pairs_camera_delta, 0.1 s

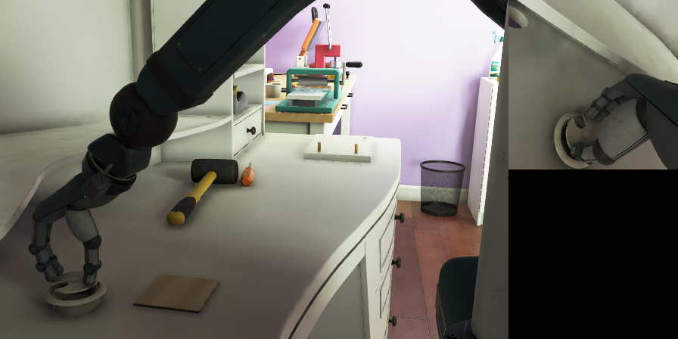R -237 132 700, 0 97 25, -93 -9 35, 41, tips 15 17 125, 21 72 125, 3 75 125. Camera 351, 0 -97 -25

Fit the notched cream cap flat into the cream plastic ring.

position x=+1 y=+4 z=+0 rotation rx=+0.1 ry=+0.1 rz=+0.0 grip=-14 thumb thumb_x=+1 thumb_y=+9 thumb_z=-1 index index_x=-1 index_y=-5 index_z=-1 middle middle_x=+0 middle_y=-3 middle_z=+0
